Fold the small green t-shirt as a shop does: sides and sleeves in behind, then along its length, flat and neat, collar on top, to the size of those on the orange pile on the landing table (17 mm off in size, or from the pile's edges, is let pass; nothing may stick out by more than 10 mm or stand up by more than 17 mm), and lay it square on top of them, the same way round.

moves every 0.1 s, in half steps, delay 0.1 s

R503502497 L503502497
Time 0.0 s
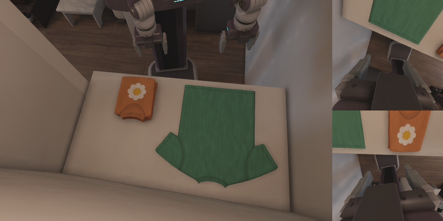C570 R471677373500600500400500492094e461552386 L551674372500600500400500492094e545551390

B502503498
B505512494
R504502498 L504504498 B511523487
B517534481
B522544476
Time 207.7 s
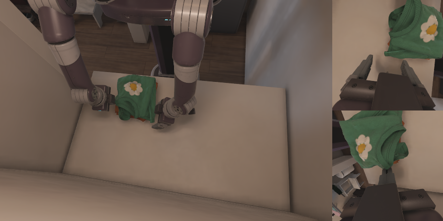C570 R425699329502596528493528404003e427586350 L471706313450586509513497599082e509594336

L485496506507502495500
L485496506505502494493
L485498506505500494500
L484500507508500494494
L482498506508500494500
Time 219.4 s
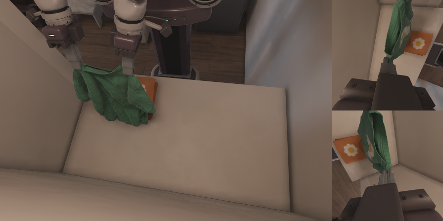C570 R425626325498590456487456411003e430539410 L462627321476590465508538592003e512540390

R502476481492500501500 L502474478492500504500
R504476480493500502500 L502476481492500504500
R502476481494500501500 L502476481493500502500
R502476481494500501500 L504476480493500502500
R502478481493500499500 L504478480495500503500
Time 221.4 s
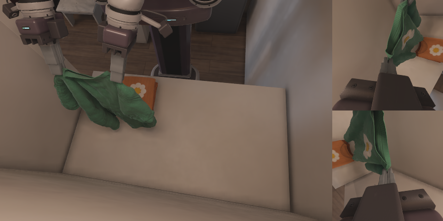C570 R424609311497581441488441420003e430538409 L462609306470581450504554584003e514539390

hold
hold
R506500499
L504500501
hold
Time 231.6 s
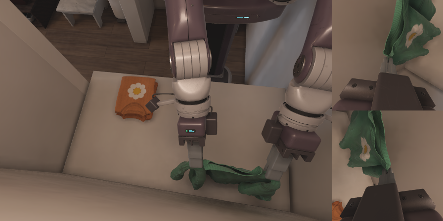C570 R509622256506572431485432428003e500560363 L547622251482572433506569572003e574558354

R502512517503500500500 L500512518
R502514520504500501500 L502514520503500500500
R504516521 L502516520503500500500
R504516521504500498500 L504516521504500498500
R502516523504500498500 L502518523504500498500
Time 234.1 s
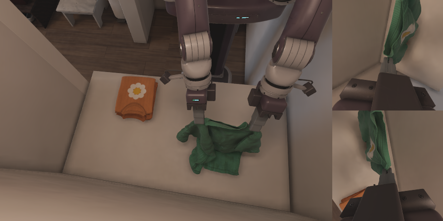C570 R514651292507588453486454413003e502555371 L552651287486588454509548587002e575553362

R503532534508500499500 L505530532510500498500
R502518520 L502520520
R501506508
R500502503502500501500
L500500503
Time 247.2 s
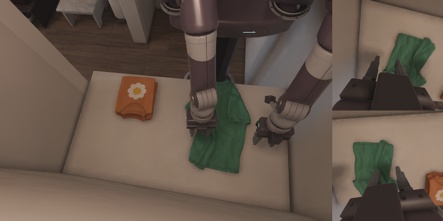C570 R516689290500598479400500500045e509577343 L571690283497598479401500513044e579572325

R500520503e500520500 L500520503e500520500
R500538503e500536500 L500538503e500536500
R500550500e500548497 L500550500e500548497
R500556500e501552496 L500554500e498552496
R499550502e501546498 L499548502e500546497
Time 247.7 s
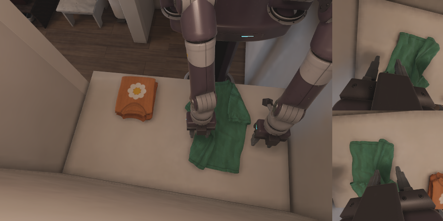C570 R516696290500598479400500499045e509584343 L571697283497598479401500513044e579579324

R500540503e500540500 L500542503e500542500
R500532503e499534504 L500534503e502536504
R500520503e499524507 L500520503e502524507
hold
hold
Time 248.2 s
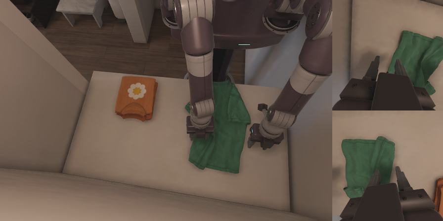C570 R516706290500598479400500500045e509594343 L571707283497598479401500513044e579589325

hold
hold
R500502500 L500502500
R501504496500498500500 L495502496
R502506488500496500497 L489502491500502500500
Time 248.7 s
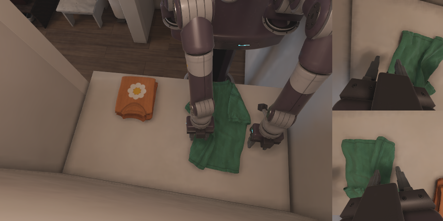C570 R516706290500598479400500499045e509594343 L571707283497598479401500513044e579589325

R503506484503496500500 L486504486503502500500
R501508483503494500500 L484504485503502500500
R502510478502494501500 L483506483
R502510478502494501500 L481508482503504500500
R503512477503492500500 L481508482503504500500
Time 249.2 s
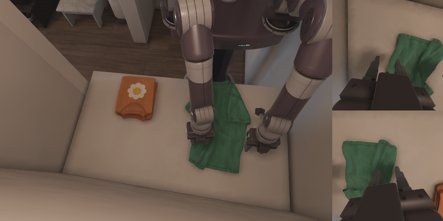C570 R517708286501598481400500495042e509598340 L567708279497598481401500515044e577592324

R502514476503492500497 L481510482503504500500
R501516477503492500500 L480512481
R502518478503492500497 L478514482503504500500
R502518478502492501500 L480516484503504500500
R502520478502492501500 L480518484503504500500
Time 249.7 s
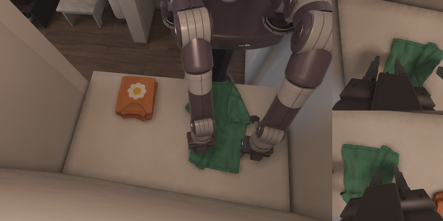C570 R517712279502599484401500488037e509604335 L561711273497599484402500518044e574597321

R504520480503492500500 L481518485502504501500
R501522483503494500500 L480518486502504501500
R501522483500496500500 L480520486
R503526484 L480522489
R503526487 L484524492498500499500
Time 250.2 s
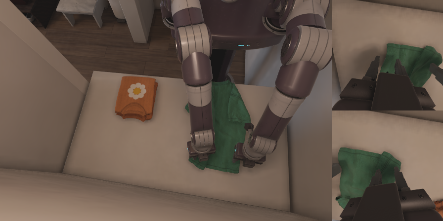C570 R518717273502599487402500481037e509613331 L556715269497599487402499521044e571605318

R501528493 L487526494
R498526496 L491528495
R498524499 L496526499
R500522500 L499524502
R502522501 L499522502
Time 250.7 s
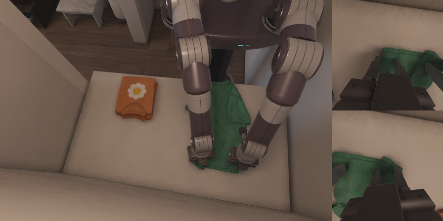C570 R518724271502599487402500481037e509620329 L553722267497599486402500521044e569612316

R502518501 L499520502
R500514500500500500497 L500516500
R499510502500500500496 L502510501
R500506503
L499500502
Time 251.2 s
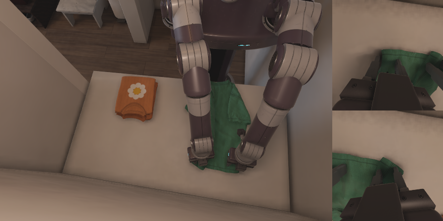C570 R518728271502599487402500481033e509623328 L553727267497599486402500521044e569616315

hold
hold
R499500502500500500503
hold
hold
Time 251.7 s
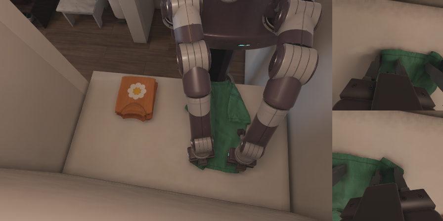C570 R518728271502599487402500481036e509623328 L553727267497599486402500521044e568616316

hold
R502502501
R502502501498500499496 L500502503500500500496
hold
R500502503500500500496 L502504501500500500496
hold
R502502501499500502496 L502504501500500500496
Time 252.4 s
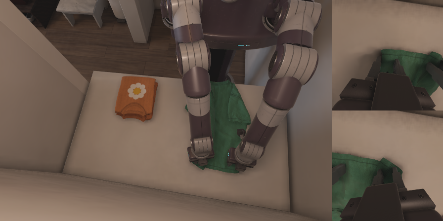C570 R518729271503599486402500481028e509623328 L553727267497599486402500521037e569616315

hold
R500502503500500500497 L500504503500500500496
hold
R500502500500500500496 L500502500500500500496
hold
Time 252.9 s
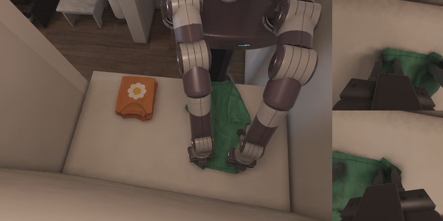C570 R518729271502599486402500481022e510623328 L553728267497599487402500521029e569617315

L500500503500500500497
hold
hold
R500502503498500499496 L500502500500500500496
hold
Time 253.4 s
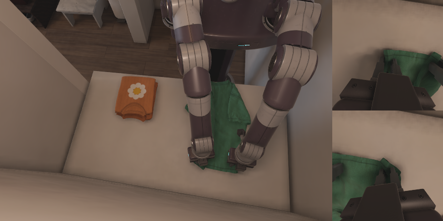C570 R518729271502599486402500481018e510624328 L553728267497599487402500521022e569617315

R500502503500500500497 L502500501500500500497
hold
hold
R500502500500500500497 L499502502499500502496
hold
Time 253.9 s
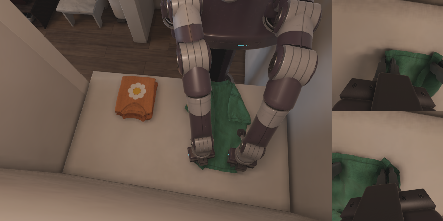C570 R518729271503599486402500481011e510623328 L553728267497599487402500521015e569617315

R502502501500500500503 L502500501500500500500
R502502501500500500497 L502500501500500500497
R500502503500500500497
R500500503500500500505 L500500503500500500497
hold
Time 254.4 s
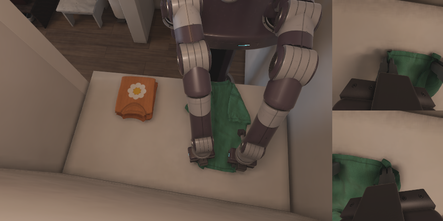C570 R518729271502599486402500481003e510624328 L553728267497599486402500521007e569617315

R500502500 L499502502500500500505
L500502500
hold
hold
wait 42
R500502503500500500497 L500500503500500500497
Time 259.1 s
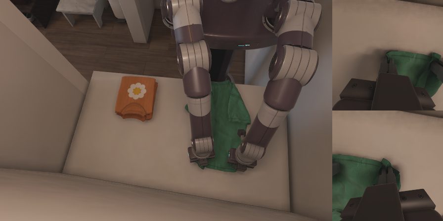C570 R518729271502599486402500481005e510624328 L553728267497599487402500521005e569617315

hold
hold
hold
hold
R502502501498500499506 L500502500500500500506
hold
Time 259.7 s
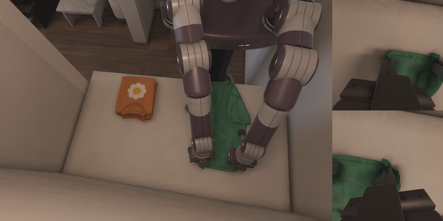C570 R518729271502599486402500481002e510624328 L553728267497599487402500521002e569617315

hold
L500500503
hold
hold
R499498502 L502498501
R496494502 L502494501
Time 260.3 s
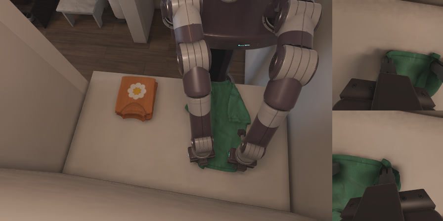C570 R519729271503599486402500481002e510623328 L553728267497599487402500521003e569617315

R496490502 L503488500
R494486501 L503486500
R494482501 L504484498
R494482501 L504482498
R493482502 L504480498
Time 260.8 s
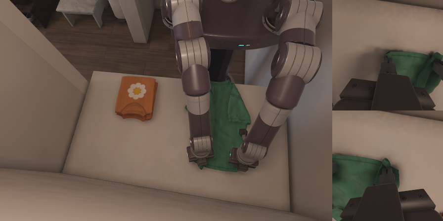C570 R517725271503599486402500481002e509620329 L554724266497599487402499521003e570613316

R492480501 L506482499
R492482501 L504482501
R493482499 L503482500
R494482501 L504482498
R496484502 L504484498
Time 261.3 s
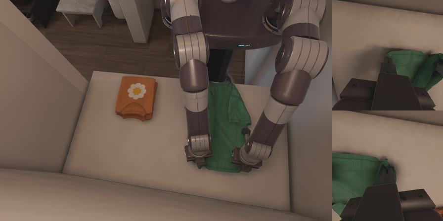C570 R515720270503599486402500481002e507616329 L555719266497599487402499521003e571609317

R496486502 L503486500
R496490502 L503488500
R496494502 L502492501
hold
hold
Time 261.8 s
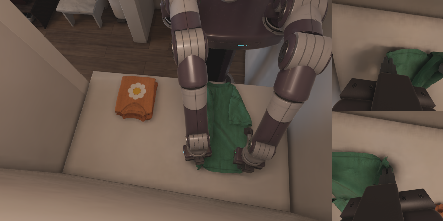C570 R514717270503599486402500481002e507614330 L556716265497599487402499521003e571607317

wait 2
R497498500500502500500 L500500500
R493494499500504497500 L501498498
R491490498500504497500 L504498498498498499500
R488490498498504496500 L504496498
R487490497498506496500 L504496498
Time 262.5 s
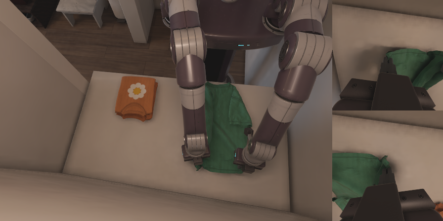C570 R513716270504599486401501483002e506613330 L556715265497599486402500521003e572607317

R487490497498506496500 L503496497499498502500
R487490497498506496500 L504496495497498500500
R486490499498506496500 L504496495497498500500
R484490497498508496500 L504496495
R484492497499508494500 L505496494498498499500
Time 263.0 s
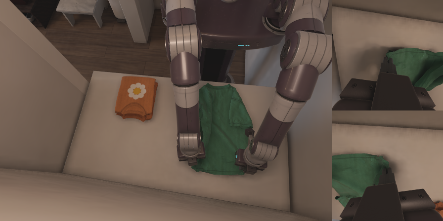C570 R509713269507598484401505489002e502610330 L557714263497599485402500520003e572607317

R484494497498508493500 L507496495498498499500
R483496496497508495500 L505496494497498500500
R484498497499508494500 L505496494
R484500497499508494500 L505498494499498502500
R483500496498508493500 L505500494499496502500
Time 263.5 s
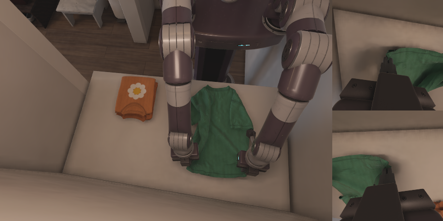C570 R505711267511598482401510496002e499610331 L558713261497599483402500518003e573606317

R483500496498508493500 L505500494
R484502497498506493500 L504500495498498499500
R484502497498506493500 L504500495498498499500
R484504497499508494500 L504502493497498500500
R484504497499508494500 L505502494497498500500
